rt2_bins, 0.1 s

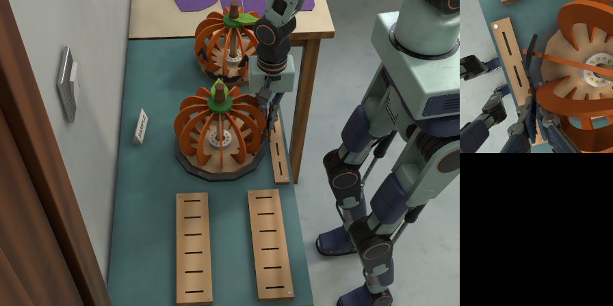R 367 -6 865, -1 -1 -100, 99 -15 -1, 3. Base. Camera 641 892 1848, -13 -63 -76, -98 19 1

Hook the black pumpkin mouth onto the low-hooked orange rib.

0 128 128 128 128 128 128 255 128 128 128
